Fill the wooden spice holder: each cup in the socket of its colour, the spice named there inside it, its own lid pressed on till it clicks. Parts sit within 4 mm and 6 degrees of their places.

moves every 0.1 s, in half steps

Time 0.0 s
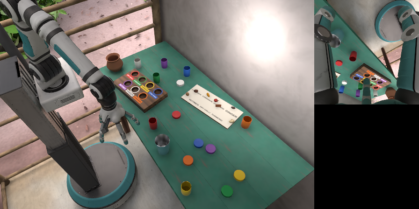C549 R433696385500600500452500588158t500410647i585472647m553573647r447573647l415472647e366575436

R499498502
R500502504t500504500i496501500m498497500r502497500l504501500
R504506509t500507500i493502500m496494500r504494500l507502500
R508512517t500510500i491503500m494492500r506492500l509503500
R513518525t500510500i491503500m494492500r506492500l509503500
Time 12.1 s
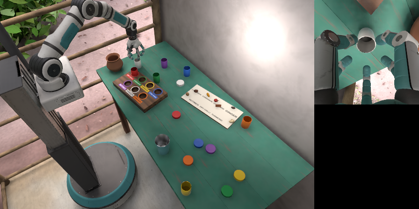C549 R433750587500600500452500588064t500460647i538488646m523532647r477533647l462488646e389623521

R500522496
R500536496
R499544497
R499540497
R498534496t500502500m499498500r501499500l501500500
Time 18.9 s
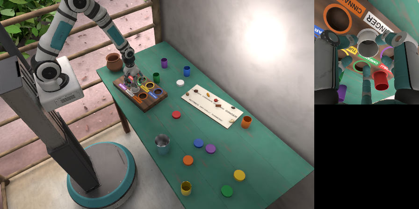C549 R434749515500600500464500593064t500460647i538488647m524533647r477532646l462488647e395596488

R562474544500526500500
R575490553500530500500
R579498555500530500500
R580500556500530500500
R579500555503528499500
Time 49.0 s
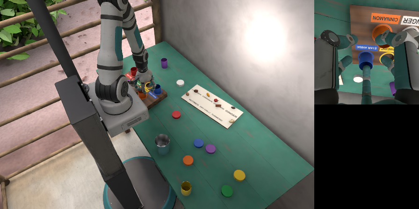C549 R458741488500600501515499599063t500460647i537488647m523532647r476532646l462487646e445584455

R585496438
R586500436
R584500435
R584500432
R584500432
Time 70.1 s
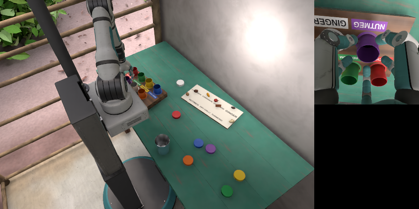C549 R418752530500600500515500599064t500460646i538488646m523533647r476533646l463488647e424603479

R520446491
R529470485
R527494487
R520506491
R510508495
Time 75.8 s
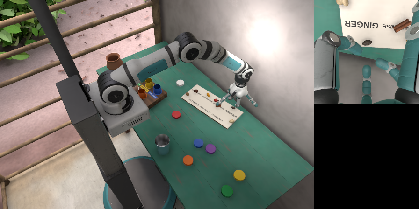C549 R591758464499600500512500599036t500474632i609465633m515521633r485521632l387464630e513636438

hold
hold
hold
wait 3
R497498501
hold
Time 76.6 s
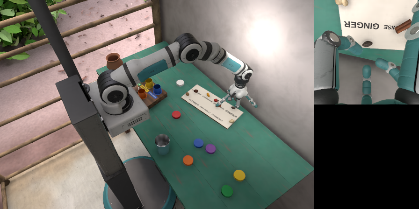C549 R591760464500600500512500599036t500474632i609465633m515521633r485521632l387464630e513636438

hold
hold
R498512499
R497526501
R494540501
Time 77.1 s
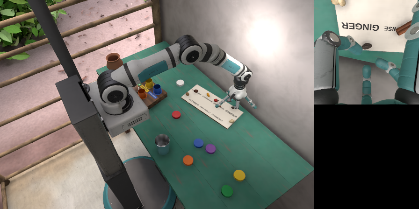C549 R591763465500600500512500599036t500474632i609465633m515521633r485521632l387464630e513639439

R497546501
R497542501
R498534499t500501500m499498499r500499500
R498524499t500505500m497495499r502496500
R497516498m497496500
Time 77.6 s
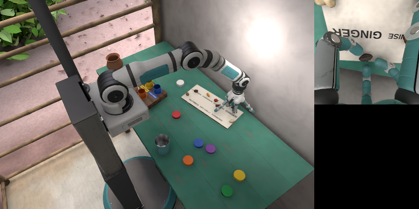C549 R590775465500600500512500599030t500477632i609465633m513518632r486519633l387464630e515647439

Rt500504500m497496500r503496500
R499500497t500504500m497496500r503496500
Rt500504500m497496500r503496500
Rt500504500m497496500r503496500
Rt500504500m497496500r503496500
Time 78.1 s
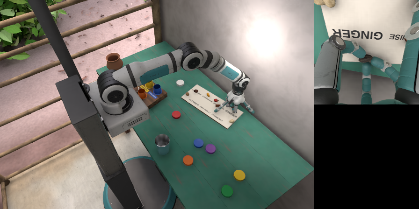C549 R590775465500600500512500599018t500483632i609465633m510513633r490514633l387464630e515648439

Rt500505500m497496500r503496500
Rt500505500m497496500r503496500
Rt500499500m500500499r503496500
Rt500501499m499498499r501499499
Rt500504497i502499498m498497497r501498497l501500501
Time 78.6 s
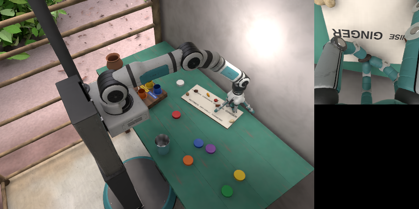C549 R590775465500600500512500599011t500486633i609465633m508510633r493510633l387464630e515648439

R498496499i499500501l505501504
R497478501500498500500i497501503l507502506
R493452503500496500500i496502504r502497498l506502505
R483424508500494500500t500504497i495502504l506502505
R468408513500494500500i495502504l506502505
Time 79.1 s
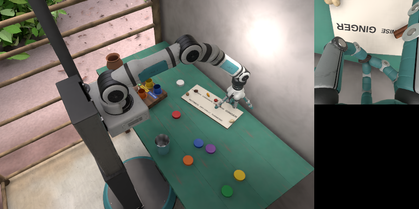C549 R588763466500600500509500600010t500487632i602467638m507510632r492511633l396466637e513639439

R446414525500494500500i497501502m498497498r502497497l506502504
R425432535499494502500r502496497
R411456543499492502500t500505496i499500500m497496497
R403476547500492500500i497501502l505502503
R399490550499492502500i496501503l506502503
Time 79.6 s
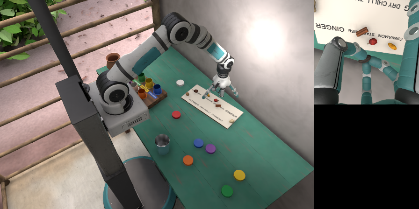C549 R568750476501600500503500600009t500487632i599468640m507510632r493511632l402468641e502616444

R401496548499492502500i495501503
R401500548502490501500i499500501l504501502
R401498548502490501500i501500499l504502502
R401498548500490500500
R401498548499490502500
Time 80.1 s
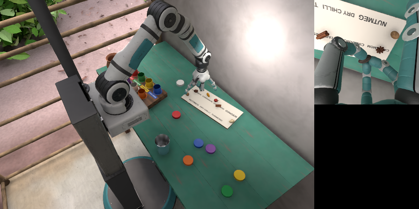C549 R538750491501600499493501600009t500487632i597469642m507510632r493511632l410471645e489607453

R401498548501490503500i498501501r502495497
R402498546502490501500
R402498546502490501500i497501502m498497498
R402498546502490501500
R402498546500490500500
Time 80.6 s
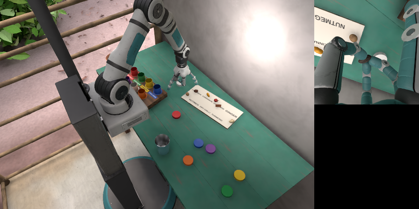C549 R513750504500600500484500599009t500487632i594470643m507510632r493511633l410471645e476602462

R401498548500490500500
R401498548501490503500
R402498546501490503500
R402498546502490501500
R402498546502490501500
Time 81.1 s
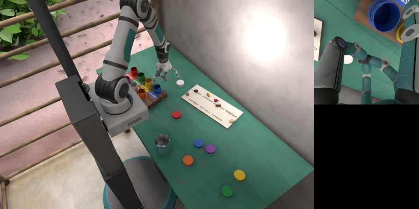C549 R486750517500600500475500597009t500487632i594470644m507510632r493511633l410471645e461600470

R402498546502492501500
R402498549500492500500
R402498549500492500500
R402498546501492503500
R405498544501494503500
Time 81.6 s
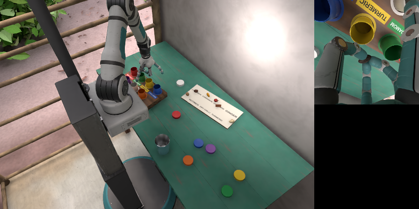C549 R458750531500600499467501594009t500487632i594470644m507510632r493511633l410471645e446601477

R415498540502494501500
R436496530
R458498518502496501500t500505497r502495496l501500500
R480498506
hold
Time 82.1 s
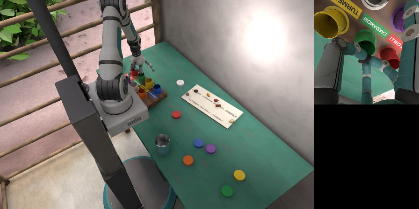C549 R442750539500600500463500593009t500487632i594470644m507510632r492511632l411472645e438603480

hold
hold
hold
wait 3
R502512497t500502498m499499499r501497498
R502526497t500500499m500499500r500499500
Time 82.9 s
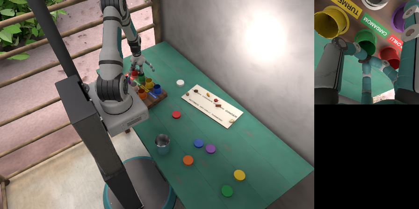C549 R443751539500600500463500593009t500487632i594470644m507510633r492511633l411471645e438604480

R501524498t500499500m500501500r500501500
R501516498m501501500r499501500
R499506497t500499500r499501500
Ri501500499m501502500r499501500l498499499
R499498497t500495500i502499499m503504500r497504500l497499499
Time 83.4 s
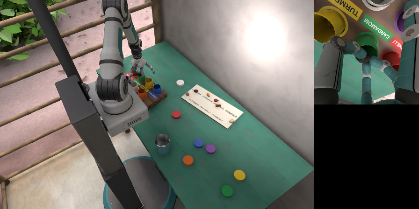C549 R443755539500600500463500593013t500485633i594470644m508511633r491512633l411471645e438607483

Rt500492500i510496493m505507500r495507500l487496493
Ri514495490l484495491
Ri513496490m503504500l485495490
Ri509497493l489496491
Ri505498495l493497494
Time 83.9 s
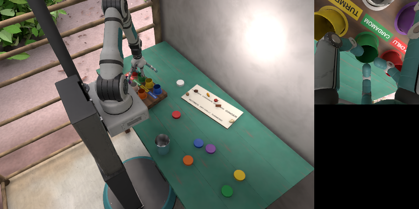C549 R443755539500600500463500593029t500477633i608465634m513518633r487518633l394466635e438607483

Ri503499497l495498496
R503496495t500498500i503499497m501502500r499501500
R515488491t500495500m503504500r497504500l499500499
R536478485t500493500m504506500r496506500
R567478474500498500500
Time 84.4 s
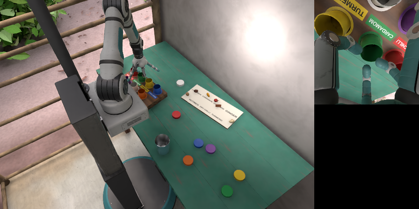C549 R447753537500600500463500593038t500473633i611464631m516522633r484522633l389464631e440605481

R591486466t500497500m502503500
R600492462500498500500
R601496460500496500500
R601498460498496499500
R601498460
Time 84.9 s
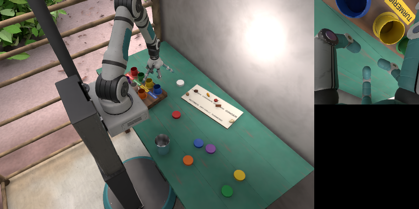C549 R471751529499600500461500592045t500470633i611464631m518525633r482525633l389464631e455603475

R601498460501496498500
R601498460501496498500
R600498462
R600498462498496499500
R601498460
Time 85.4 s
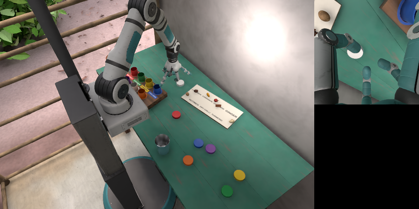C549 R503751518499600500458500591045t500470633i611464631m518525633r482525633l389464631e471605469

R603498461501496498500
R600502462
R597506463501498498500
R592518464498498499500
R579528470498498499500
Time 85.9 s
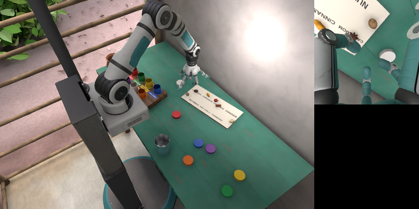C549 R530754508499600500455500589045t500470633i611464631m518525633r482525633l389464631e485611463

R548534481501498498500
R521530490501498498500
R506514494
R500502496
R499498497
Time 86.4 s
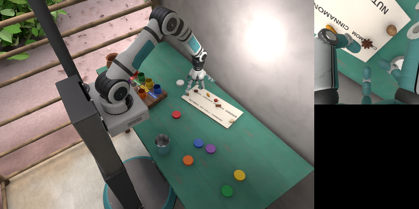C549 R538760506500600500454500589045t500470633i611464631m518525633r482525633l389464631e490617463

hold
R498502499
R498512499
R497526501
R497540501
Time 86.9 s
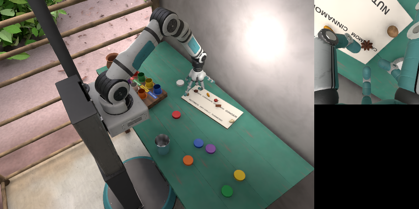C549 R537762506500600500454500589045t500470633i611464631m518525633r482525633l389464631e491620464

R497546498
R497542498
R498532499m499498500r501498500
R499524497t500503500m497496500r503495500
R499514497m497496500
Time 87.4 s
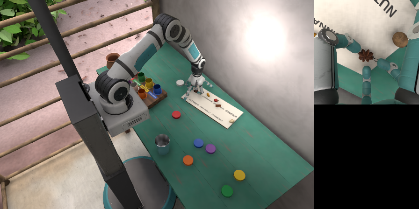C549 R537774506500600500454500589042t500470633i611464631m517523633r483523633l389464631e493628467

R499506497m497496500r503495500
Rt500505500m497496500r503495500
Rt500505500m497496500r503496500
Rt500505500i501500499m497496500r504496499
Rt500504500m497496500r504496499
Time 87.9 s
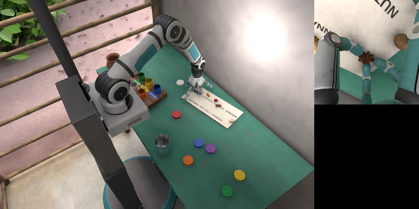C549 R537775506500600500454500589027t500477633i611464631m512517633r488516633l389464631e493629467

Rt500504500m497496500r503496500
Rt500500499m500499499r500499499
Rt500502498m499498498r501498498l499500499
Rt500505496i499500501m498497496r503497496l502501502
Ri495502504m497496497r503496497l506502505
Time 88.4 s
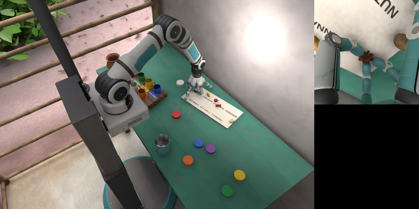C549 R537775506500600500454500589024t500478633i610464632m511515632r489515633l390464632e493629467

R499492497i493502506l507502506
R498474496i494502505m497497498l507502505
R494452498t500504497i494502505m498498499r502498498l506502504
R481426497i496501503l504501503
R462410497l506502503
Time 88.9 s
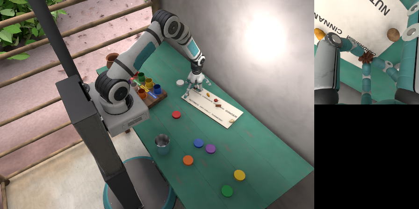C549 R536768506500600500454500589024t500478632i602467639m511515632r489515633l399467639e490620465

R438414496l504501503
R418434498m498497498r503497497
R404458498t500505497r503496497l503501502
R394478499l499500499
R390492498
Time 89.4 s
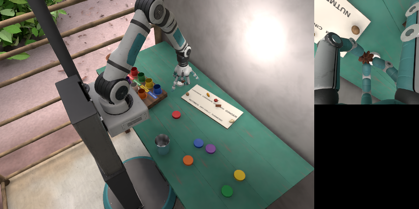C549 R512750506500600500454500589024t500478632i600467640m511515633r489515633l404469643e475602463

R391498497l500500499
R391498497l503501501
R391498497l504501502
R395498497i499501500l506502503
R407498497
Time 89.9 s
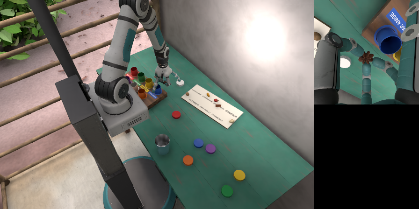C549 R482750506501600500454500589024t500478632i600467640m511515633r489515633l407470643e461596466

R431498496
R456498495i495501503
R481498497i493502504
hold
R499498497
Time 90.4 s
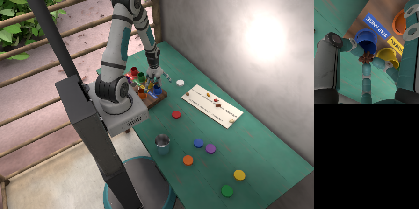C549 R471750506500600500454500589024t500478632i594469643m511515633r489515633l410471645e455594467

Ri497501501l501500500
R499502497t500504497i498501501r502497497
R500514500t500501499i501500500m499499499r501499499l499500500
R500524500t500499500i502499499m500501500r500501500l499500500
R499524497m501501500
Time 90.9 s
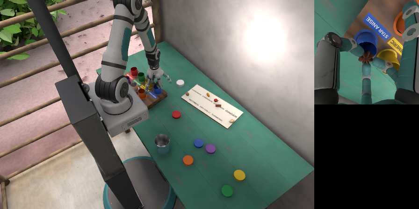C549 R471752506500600500454500589024t500478632i592470644m511515633r489515633l410471645e456597469

R499516497t500499500m501501500r499501500
R499506497t500498500m501501500r499501500
R499500497t500496500i504499498m503504500r497504500l496499498
Rt500493500i512496493m505507500r495507500l487496492
Rt500495500i513496492r495507500l485495491
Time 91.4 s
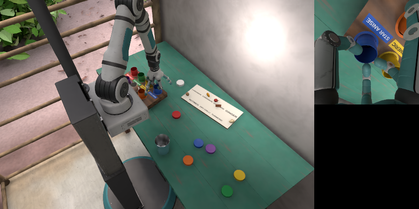C549 R471755506500600500454500589031t500474632i595469643m513519633r487518633l408470644e457598470

Rt500498500i511497492l486495490
Ri506498495l489496492
R503496495t500499500i507498493m499499500r501499500l492497493
R515492488500502500500t500502500
R533488478500504500500t500503499m499499499r501499499
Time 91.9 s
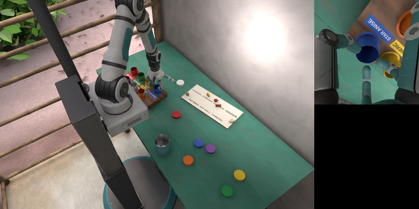C549 R473755505500600500455500589041t500471632i608465634m516523633r484523633l388464630e457598470

R558488466500506500500t500505498i503499498m498497498r502498498l503501503
R576492456500508500500t500501500i505498496m500499500r500499500l499500500
R584496450500508500500t500501500i503499497m499498500r501498500l501501501
R587498449501508498500t500499501i503499497m501501501r500500501l499500498
R587498449501508498500t500499501l498499498
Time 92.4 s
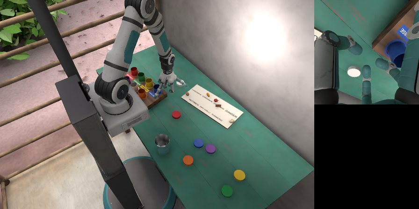C549 R491753495499600500460500592036t500474632i610464631m515521632r485521632l390464632e470597461

R588498452498510499500l498499498
R590498456498510499500i503499497l496499496
R592498459499510497500
R592498459500510500500l497499497
R593498462500512500500
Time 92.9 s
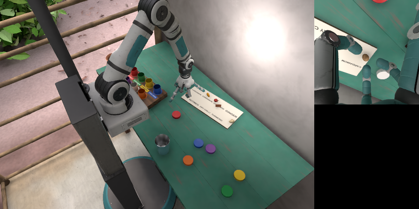C549 R519753483499600500470500595037t500473633i612464630m516522632r485521632l389464631e483600453

R594498465499512497500
R594498468499510497500
R597498472500510500500
R597500474500510500500
R596502476499508497500
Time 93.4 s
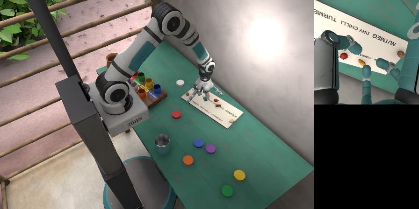C549 R546753475499600500480500598037t500473633i612464630m516522632r485521632l389464631e495608446

R593504477499508497500
R588512478500508500500
R576520482500508500500
R548526488501506498500
R521524492501504498500
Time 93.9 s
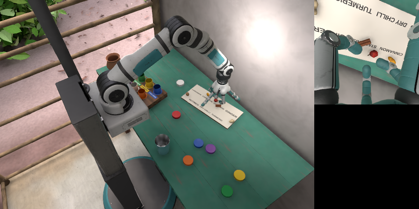C549 R568758470499600500486500599037t500473633i612464630m516522632r485521632l389464630e504620443

R505512496
hold
hold
hold
hold
R498500499
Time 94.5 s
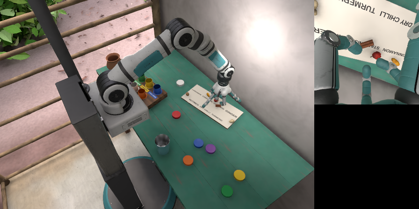C549 R568760470500600500487500599037t500473633i612464630m516522632r485521632l389464630e505622443

hold
R497498501
hold
hold
R499500497r499501500
R498512499t500499500
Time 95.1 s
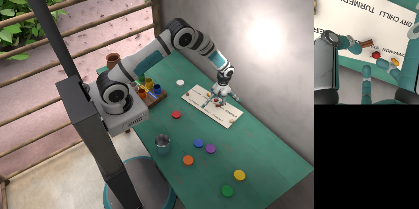C549 R568760470500600500487500599037t500473633i612464630m516522632r485521632l389464630e505622443

R497526501
R497540501
R497546501
R498542499
R498534499t500502500i501500499m499499500r501499500l499499499
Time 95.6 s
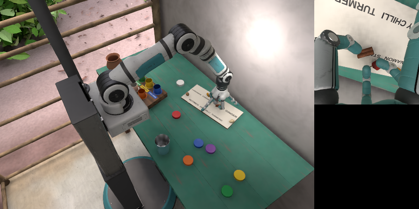C549 R568771471499600500487500599039t500472633i612464630m516522632r484522632l388464630e508630444

R498524499t500505500m497496500r503496500
R497516498t500505500
R499506497t500505500i502499498m497496500r503496500l499500499
Rt500504500m497496500r503496500
Rt500504500m497496500r503496500
